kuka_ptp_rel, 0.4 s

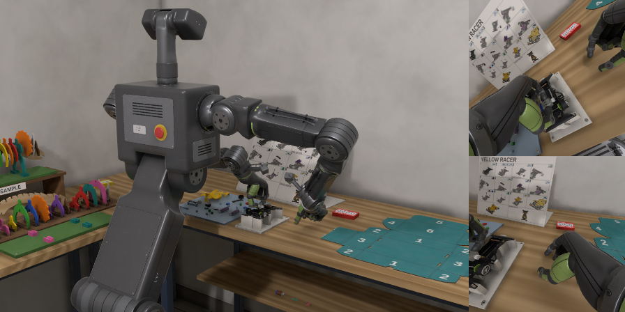R joints 10 86 -66 118 -64 -19 172, 344 -294 42, 20 56 -80, 98 -14 14, 17, tips 15 24 124, 15 69 125, 6 44 75, -10 40 66, -22 39 60. L joints 46 -5 -91 103 9 -105 91, 314 -141 59, 0 0 -100, -100 6 0, 7, tips 18 -31 107, 18 -61 108, 6 -45 63, -10 -43 56, -22 -42 51. Torso joints 457. Base. Camera -1182 -1092 664, 80 56 -23, 57 -82 0

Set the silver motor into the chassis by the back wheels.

R: PTP_REL {A1 -0.03, A2 0.00, A3 0.02, A4 -0.09, A5 -0.29, A6 0.03, A7 0.32}
L: PTP_REL {A1 -0.43, A2 -0.29, A3 -0.43, A4 -1.12, A5 -0.45, A6 0.83, A7 0.15}
L: GRIP(0.0)
